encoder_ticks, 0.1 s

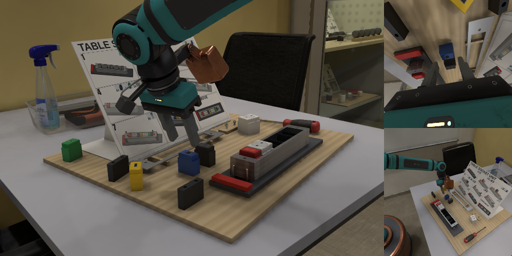R joints -24 10 102 -25 67 93, 721 195 96, 20 -34 -92, 86 51 0, 47. Camera 61 414 335, 90 -32 -30, -35 -94 -3
1779,2157,3214,1764,2809,3102,47

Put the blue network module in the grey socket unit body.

1786,2165,3224,1760,2794,3113,47
